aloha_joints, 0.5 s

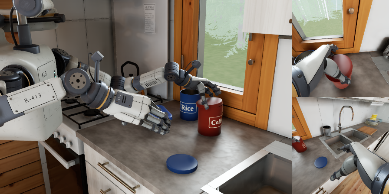R joints 80 87 -68 130 76 -47 71, 438 -193 238, 22 56 -80, 97 -19 13, 96, tips 15 -12 123, 21 103 125, 4 106 126, -12 107 122, -28 104 103. L joints 54 23 -31 74 2 -74 88, 676 249 144, 55 -18 -81, -50 -85 -15, 96, tips 16 14 122, 21 -119 116, 4 -119 118, -12 -100 121, -28 -116 93. Torso joints 622. Camera 507 -868 534, -9 94 -32, 100 9 -2
[0.943, 0.402, -0.543, 1.283, 0.027, -1.286, 1.542, 1.00, 0.016, 0.014, 0.122, 0.021, -0.119, 0.116, 0.004, -0.119, 0.118, -0.012, -0.100, 0.121, -0.028, -0.116, 0.093, 1.404, 1.522, -1.189, 2.261, 1.323, -0.828, 1.243, 1.00, 0.015, -0.012, 0.123, 0.021, 0.103, 0.125, 0.004, 0.106, 0.126, -0.012, 0.107, 0.122, -0.028, 0.104, 0.103, 0.622]

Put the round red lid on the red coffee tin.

[0.964, 0.374, -0.551, 1.224, 0.017, -1.265, 1.543, 1.00, 0.013, 0.005, 0.124, 0.021, -0.119, 0.116, 0.004, -0.119, 0.118, -0.012, -0.091, 0.122, -0.028, -0.116, 0.093, 1.404, 1.518, -1.190, 2.258, 1.323, -0.829, 1.242, 1.00, 0.015, -0.013, 0.123, 0.021, 0.106, 0.124, 0.004, 0.106, 0.126, -0.012, 0.107, 0.122, -0.028, 0.104, 0.103, 0.622]
